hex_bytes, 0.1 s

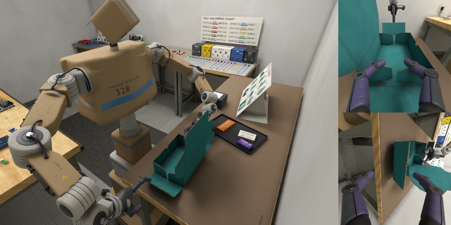R -122 620 393, 44 62 65, 35 -79 51, 92, tips 0 -57 146, 0 51 147. L 84 642 700, -54 30 -79, -83 -3 56, 42, tips 0 30 146, 0 -29 146. Base. Camera 719, -2 55 83, 100 5 0

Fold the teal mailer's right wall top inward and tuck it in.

7FF7E480F7EF80480367680081F7FF8007D37FF80080080080080080096F800800800800800800800800800
